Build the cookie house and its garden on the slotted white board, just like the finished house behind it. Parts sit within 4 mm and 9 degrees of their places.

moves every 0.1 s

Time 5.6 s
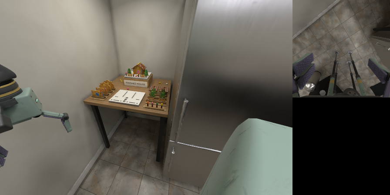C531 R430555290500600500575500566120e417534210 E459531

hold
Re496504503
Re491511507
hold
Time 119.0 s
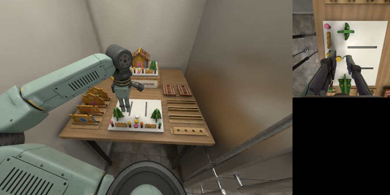C542 R474586332496600500505500600024e419544266 E500543

R442500496500500503500e495495459
R443500496500500503500e497495463
R442499496500500503500e497501469
R443499496500500503500
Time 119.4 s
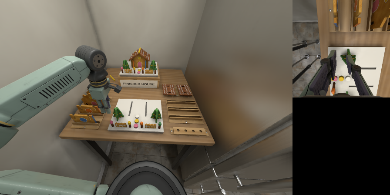C542 R450586330493600500505500600024e417544251 E500543

R442500496500500503500e500499475
R444501496500500503500e503492476
R448502496500500503500e503494482
R457506498501500503500
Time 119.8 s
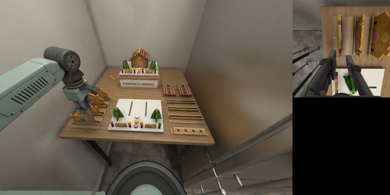C542 R429586328490599500505500600024e417544241 E500543

R471511499
R484513499
R494508500
hold
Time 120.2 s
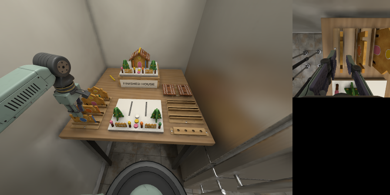C543 R418590328488599501505500600024e416546239 E500543

hold
hold
hold
R500512500
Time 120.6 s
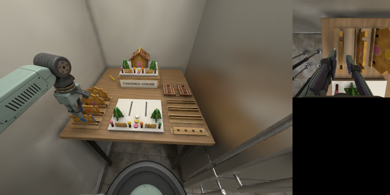C543 R418590328488599501505500600024e416546239 E500543

R500522500
R500523500
R501517500500500500484
R501509500
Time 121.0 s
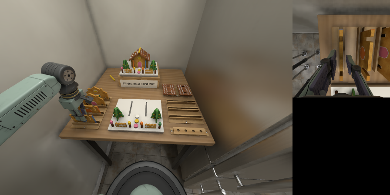C543 R418599328488599501505500600024e415550238 E500543

R500503500
hold
hold
hold
R500498500
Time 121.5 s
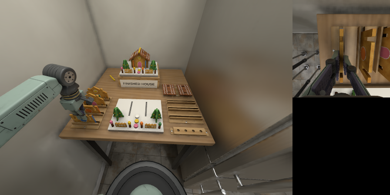C543 R418599328488599501505499600008e415551238 E500543

R500488500
R500474500
R500460500499503500500
R502451500499507499500
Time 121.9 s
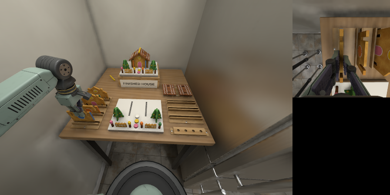C543 R418592328488599501505500600008e416546239 E500543

R510448503500511499500
R520453506500515499500
R534467510500521500500
R546483513500526500500
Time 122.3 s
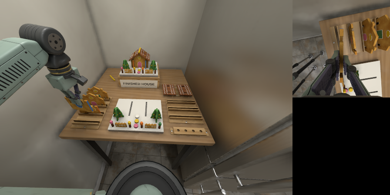C543 R426571330489599503528500596008e419539244 E500543

R554496515500528500500
R557501515500528500500
R557504515500526500500
R557504515500526500500
